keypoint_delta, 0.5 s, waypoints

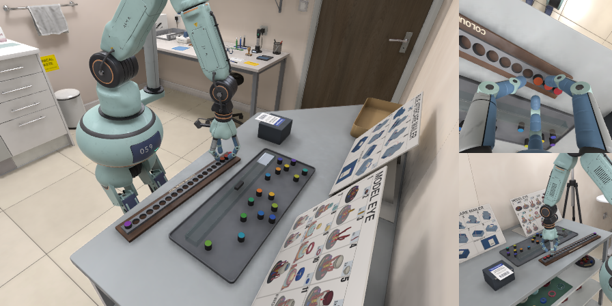R -12 548 757, -1 100 0, 65 0 76, 36, tips 0 -26 146, 23 13 146, -23 13 146. Base. Camera 604, 1 58 81, 100 -2 0

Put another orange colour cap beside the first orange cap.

R550469436489501514511501489t500500500i500500500m500500500 B500500500
